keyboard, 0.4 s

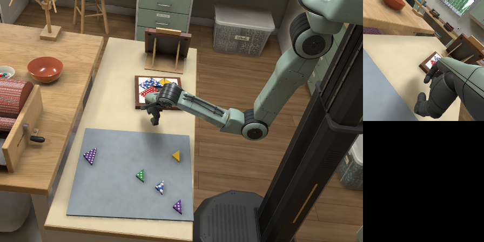R 13 1112 1188, 0 100 1, -33 -1 94, 18, tips 22 30 128, 23 80 130, 8 52 88, -13 49 78. Base. Camera 1169, 9 68 73, 99 -13 0

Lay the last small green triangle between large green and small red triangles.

> a7 r1 s107 q26 middle 1 0 0
